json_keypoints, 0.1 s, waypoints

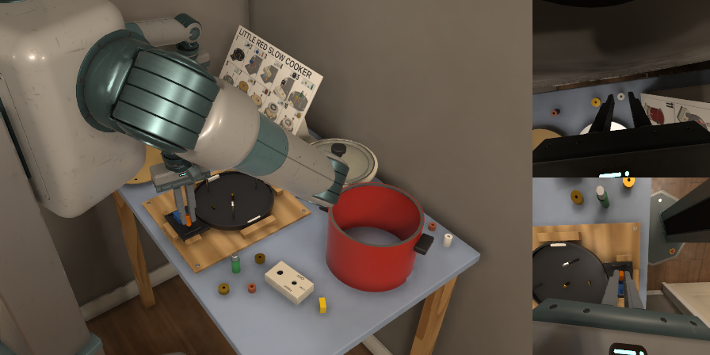R 325 42 65, -1 -1 -100, -87 50 0, 12. L 747 416 63, 4 13 -99, 95 -33 0, 33. Base. Camera -306 -674 961, 62 46 -64, 58 -81 -2
{"right": {"points": [325.5, 42.6, 185.0, 338.5, 33.7, 65.0, 311.2, 49.4, 65.1]}, "left": {"points": [742.0, 399.8, 182.0, 772.4, 406.9, 63.1, 722.0, 424.3, 63.2]}, "base": [0.0, 0.0, 0.000]}

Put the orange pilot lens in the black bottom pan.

{"right": {"points": [326.1, 42.9, 175.8, 334.2, 36.9, 55.8, 316.7, 46.9, 55.9]}, "left": {"points": [741.4, 398.6, 182.5, 771.9, 405.9, 63.7, 721.4, 423.3, 63.8]}, "base": [0.2, -0.1, 0.000]}
